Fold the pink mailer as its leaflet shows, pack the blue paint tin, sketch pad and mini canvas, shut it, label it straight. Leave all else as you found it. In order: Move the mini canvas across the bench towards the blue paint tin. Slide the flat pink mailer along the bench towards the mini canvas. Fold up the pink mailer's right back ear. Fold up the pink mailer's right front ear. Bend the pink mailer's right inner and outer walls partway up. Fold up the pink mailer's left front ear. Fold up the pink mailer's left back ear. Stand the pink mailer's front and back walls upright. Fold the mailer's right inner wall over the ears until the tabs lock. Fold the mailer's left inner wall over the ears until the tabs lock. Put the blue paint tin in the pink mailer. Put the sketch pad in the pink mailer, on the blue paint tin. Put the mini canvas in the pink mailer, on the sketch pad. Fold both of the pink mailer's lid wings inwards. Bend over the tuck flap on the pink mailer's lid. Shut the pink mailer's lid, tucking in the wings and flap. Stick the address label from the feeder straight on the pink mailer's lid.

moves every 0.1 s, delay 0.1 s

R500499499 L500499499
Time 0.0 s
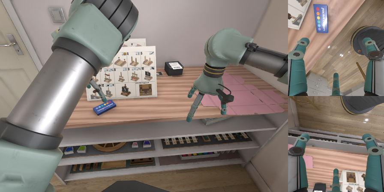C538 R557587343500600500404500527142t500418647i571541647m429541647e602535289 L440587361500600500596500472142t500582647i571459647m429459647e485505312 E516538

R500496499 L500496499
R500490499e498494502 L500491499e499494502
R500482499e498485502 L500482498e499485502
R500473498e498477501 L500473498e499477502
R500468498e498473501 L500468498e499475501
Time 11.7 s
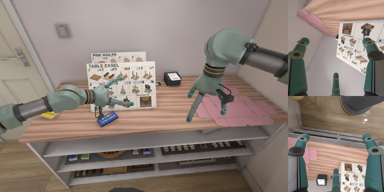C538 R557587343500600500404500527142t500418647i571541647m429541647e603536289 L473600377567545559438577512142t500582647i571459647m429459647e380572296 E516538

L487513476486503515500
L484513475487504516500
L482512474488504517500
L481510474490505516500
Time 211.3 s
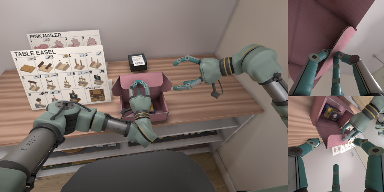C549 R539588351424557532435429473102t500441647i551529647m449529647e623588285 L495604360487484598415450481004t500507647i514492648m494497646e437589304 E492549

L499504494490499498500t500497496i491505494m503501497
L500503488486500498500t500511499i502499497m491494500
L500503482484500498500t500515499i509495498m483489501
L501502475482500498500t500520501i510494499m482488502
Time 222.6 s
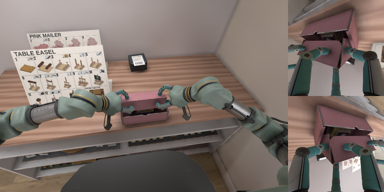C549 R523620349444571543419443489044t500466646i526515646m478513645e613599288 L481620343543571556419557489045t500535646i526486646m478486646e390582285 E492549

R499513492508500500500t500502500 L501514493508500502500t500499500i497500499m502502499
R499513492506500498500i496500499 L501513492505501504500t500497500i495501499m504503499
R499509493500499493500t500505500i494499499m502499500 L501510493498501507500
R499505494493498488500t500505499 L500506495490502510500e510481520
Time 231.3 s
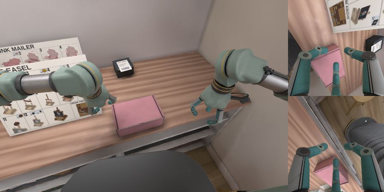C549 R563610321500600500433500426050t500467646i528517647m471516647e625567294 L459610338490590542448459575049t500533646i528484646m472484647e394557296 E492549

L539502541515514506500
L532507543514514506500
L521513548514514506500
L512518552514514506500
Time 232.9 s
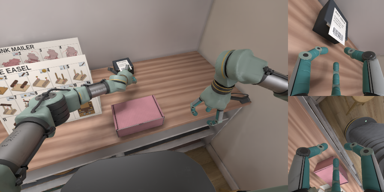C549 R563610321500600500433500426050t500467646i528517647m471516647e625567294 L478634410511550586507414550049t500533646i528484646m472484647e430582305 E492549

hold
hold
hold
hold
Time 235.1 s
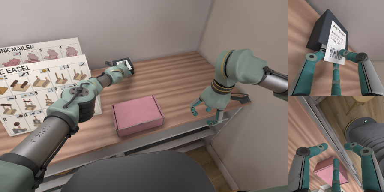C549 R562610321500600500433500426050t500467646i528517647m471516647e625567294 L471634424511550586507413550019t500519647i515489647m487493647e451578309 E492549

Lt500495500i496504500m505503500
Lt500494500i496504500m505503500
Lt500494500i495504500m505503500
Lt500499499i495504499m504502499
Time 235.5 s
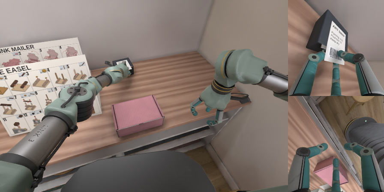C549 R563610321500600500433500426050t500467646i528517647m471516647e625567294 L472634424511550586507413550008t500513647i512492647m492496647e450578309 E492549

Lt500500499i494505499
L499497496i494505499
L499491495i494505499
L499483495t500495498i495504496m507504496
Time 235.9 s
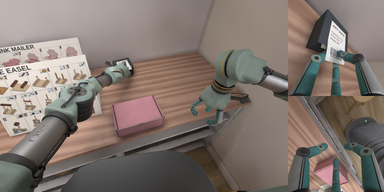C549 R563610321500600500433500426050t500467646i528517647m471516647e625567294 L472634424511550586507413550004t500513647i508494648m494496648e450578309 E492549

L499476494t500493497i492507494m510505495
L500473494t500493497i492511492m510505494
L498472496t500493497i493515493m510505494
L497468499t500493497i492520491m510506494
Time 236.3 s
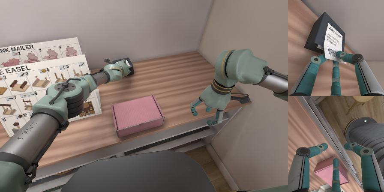C549 R563610321500600500433500426050t500467646i528517647m471516647e625567293 L472629423511551585507414550004t500510646i506485649m497498646e442574309 E492549

L496476502t500491496i489510493m512506493
L496480506m513506492
L496483508i488507493
L495480507
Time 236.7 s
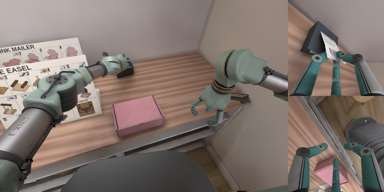C549 R563610321500600500433500426050t500467646i528517647m471516647e625567294 L471620426512550586507413549000t500510646i507495647m496499647e441568311 E492549

L497470500
L500461493e481470502
L500466490e480474502
L500481491
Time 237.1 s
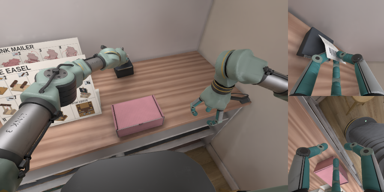C549 R562610321500600500433500426050t500467646i528517647m471516647e625567294 L470611427511550586507413549000t500510646i507495647m496499647e439562312 E492549

hold
hold
hold
hold
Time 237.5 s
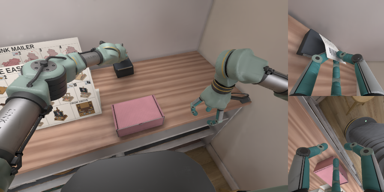C549 R563610321500600500433500426050t500467646i528517647m471516647e625567294 L470606426511550586507413550000t500510646i507495647m496499647e436557312 E492549

L499498497
L501499490
L506500476500501500500
L510499462
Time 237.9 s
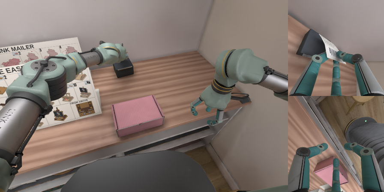C549 R563610321500600500433500426050t500467646i528517647m471516647e625567294 L471606426511550586507413550000t500510646i507495647m496499647e436557312 E492549

L513498452
L516498445500501499500t500490495i487508492m514507491
L519499439500502499500i486509491m515507490
L520499436500502500500
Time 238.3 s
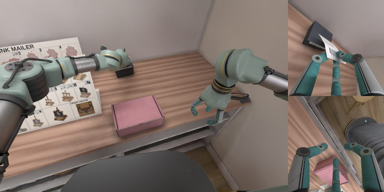C549 R563610321500600500433500426050t500467646i528517647m471516647e625567294 L475606411512550586507413549000t500510646i507495647m496499647e422557309 E492549

R495500505501496500500 L520499436500502500500
R486501515503489499500 L520500436500502500500
R477503525505483499500 L519501437499502500500
R473503529506480499500 L520501437499502500500
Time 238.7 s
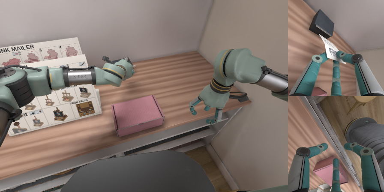C549 R561610323500600501437501423050t500467646i528517647m471516647e623568296 L482606389514549586508413549000t500510646i506496647m496499647e413559306 E492549

R473503530506479499500 L519501436499502500500
R474503530506479499500 L520501436500502500500
R474503530506479499500e468521519 L521500435500502500500
R473503529506480499500 L521500436500502500500
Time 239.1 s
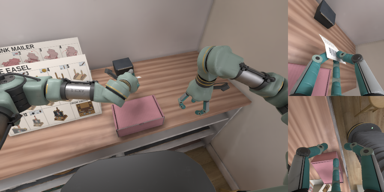C549 R552612334500600508459507409050t500467646i528517647m471516647e613573304 L490606366517550585509413549000t500510646i506496647m496499647e412564305 E492549

R473504529506480499500e469517516 L519502439
R474504530506480499500 L517504445500501500500
R474503530506479499500 L513511458500501500500
R474503529506479499500e468516511 L507519476
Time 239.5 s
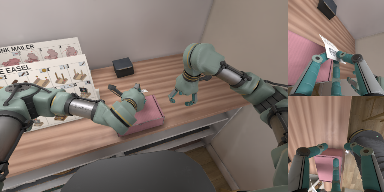C549 R542613346499599514483514402050t500467646i528517647m471516647e603579310 L497607344518550585510413549000t500510646i506496647m496499647e417572305 E492549

R474503529506479499500e469514510 L502525490
R473504529506479499500e467516509 L500525495
R472504528506480499500e463520507 L501522493
R470505524506482499500e461522505 L502520489
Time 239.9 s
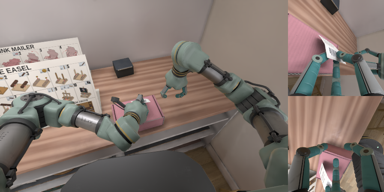C549 R533615357496598520509520402050t500467646i528517647m471516647e592585313 L499615338519549585510413548000t500510646i506496647m496499647e420581303 E492549

R466506515505486499500e460520504 L503518488
R458509502503491499500 L503519487
R451511492502495500500 L503519489
R446513485 L502520490
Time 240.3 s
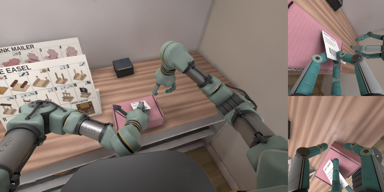C549 R521618364492597524528525407050t500467646i528517647m471516647e578591315 L500622335519550585510413548000t500510646i506496647m496499647e422587301 E492549

R444515482e456514500 L501517493
R443515481e453513499
R454511484e460511497
R473505490
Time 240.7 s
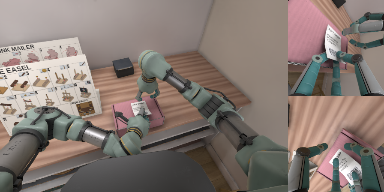C549 R501624359492597524529526408050t500467646i528517647m471516647e563595316 L501629332519550585510413548000t500510646i506496647m496499647e423591299 E492549

hold
L501499499
hold
hold
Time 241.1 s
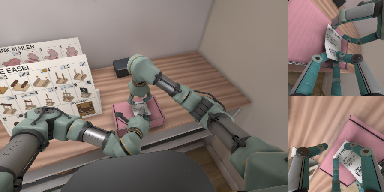C549 R495626357492597525529526408050t500467646i528517647m471516647e558597315 L501629332519550585510413549000t500510646i506496647m496499647e423591299 E492549

hold
hold
R500499499
L501499499
hold
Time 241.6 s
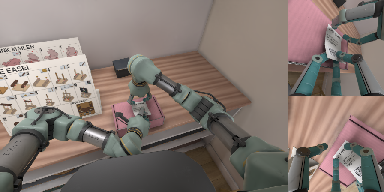C549 R495626357492597525529526408050t500467646i528517647m471516647e558597315 L501629332519550585510413549000t500510646i506496647m496499647e423591299 E492549

hold
hold
L501498501
L501498503500499500500
L501498505500498500500
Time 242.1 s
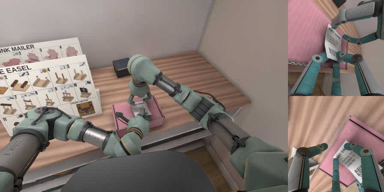C549 R495626357492597525529526408050t500467646i528517647m471516647e558597315 L501629332519550585510413549000t500510646i506496647m496499647e423591299 E492549

L501499504500497500500
L501499502
L501499500
hold
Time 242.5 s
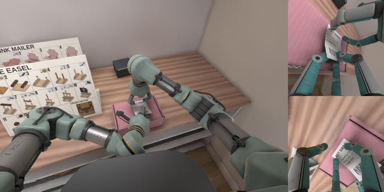C549 R495626357492597525529526408050t500467646i528517647m471516647e558597315 L502629334517550585509413549000t500510646i506496647m496499647e425592299 E492549

hold
R500503499
R501507499
R501511499
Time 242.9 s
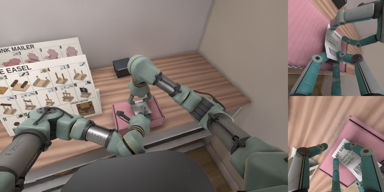C549 R495627357492597525529526408050t500467646i528517647m471516647e558597315 L502629334517550585509413549000t500510646i506496647m496499647e425592299 E492549

R500511499
R500511499
R500513499
R500513499
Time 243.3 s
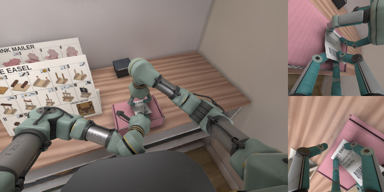C549 R495629357492597525529526408050t500467646i529516646m472516646e557599314 L502629335516549585509413549000t500510646i506496647m496499647e424592300 E492549

Lt500490494
Rm500502502
hold
Ri499502502
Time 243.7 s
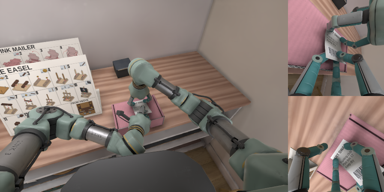C549 R494630358492597524529526408049t500467646i529515645m472515645e557599315 L502629336516549585509413549000t500510646i507496647m496499647e424591301 E492549

Ri499503503m499503503 Lt500504499
hold
Lt500504499
Ri499504503m498504503 Lt500505499
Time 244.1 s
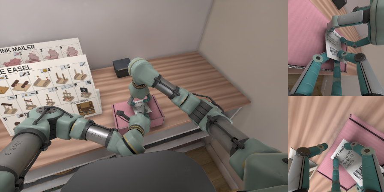C549 R494629358492597524529526408049t500467646i529515646m472515646e557599315 L501629336516550585509413549001t500515646i506498646m496502646e424591301 E492549

Lt500505499
Ri498504503 Lt500505499
Rm498504503 Lt500505500
Lt500507501m514502492
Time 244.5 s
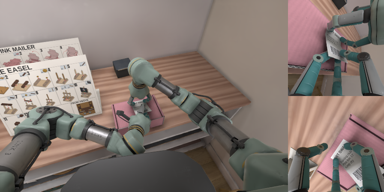C549 R494629358492597524529526408049t500467646i529516646m472516646e557599315 L502629336516550585509413549006t500521645i507500646m497504645e424591301 E492549

Ri499504503m498505502 Lt500508502
Ri499505503 Lt500508501
Rm497505502 Lt500508501
Lt500507500
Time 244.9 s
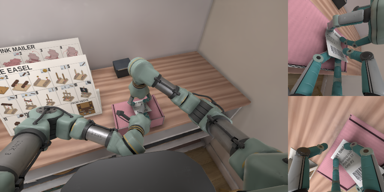C549 R494629358492597524529526408050t500467646i528516647m472516647e557599315 L502629336516550585509413549012t500530646i507500646m497505645e424591301 E492549

Li486504492
L500499500
Ri500505502m498505502 L500499499
L501499495
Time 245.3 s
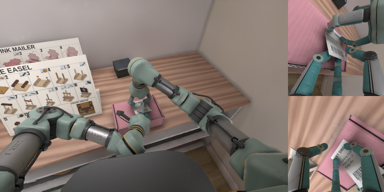C549 R494629358492597525529526408050t500467646i528516647m471516647e557599315 L502629335517550585509413549016t500535646i507500646m497506644e424591301 E492549

L501498490e503503499
Rm497506502 L502498486
L502498486
Ri500506502 L502499486
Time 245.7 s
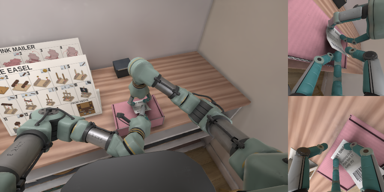C549 R494629358492597525529526408050t500467646i528516647m472516647e557599315 L502629332517550585509413549019t500536646i499498643m509511636e425593300 E492549

L502499487
L502499491
L501499495
Ri501506502
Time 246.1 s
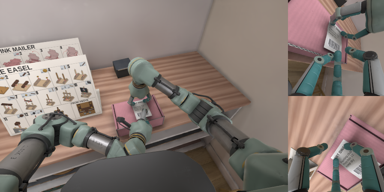C549 R494629358492597525529526408050t500467646i528516647m472516647e557599315 L503629328517550585509413549019t500535646i499498643m510511635e427597298 E492549

hold
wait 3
Rm497506502 L500501501
hold
hold
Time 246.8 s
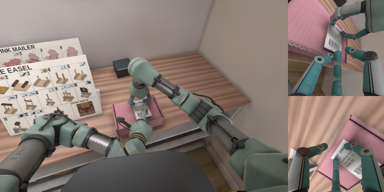C549 R494629358492597525529526408050t500467646i529516646m472516647e557599315 L503629328517550585509413549019t500535646i499498643m510511635e427597298 E492549

L500499501
Rm496506502
hold
L497499500499500500500t500489500i510497501m486488508
L482496497493501498500t500497500i528487504m462475511
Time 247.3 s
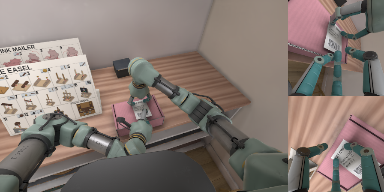C549 R494629358492597525529526408050t500467646i528516646m472516646e557599315 L503629328517550585509413549019t500535646i499498643m510511635e427597298 E492549

R500512498 L465492494487501496500t500504500i534484504m457472511
R500503498 L452488492482501495500t500509500i526488502m467477507
R501495495 L449488491481501494500m483488501
R505493480m497507502 L449487490480501494500
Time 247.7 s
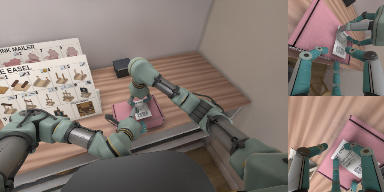C549 R495629358492597524529525408050t500467646i528517647m471517647e557599315 L491627325520562576506422562053t500537646i530483647m471485647e415590297 E492549

R511494464i502505501m497505501e521502498 L450487489481501494500
R511499465i501499499m501498499 L451486488481501495500
R507504479i500496498m502495498 L452487488481501495500m500499500
R502508494i499495498m503495498 L451487490481501495500
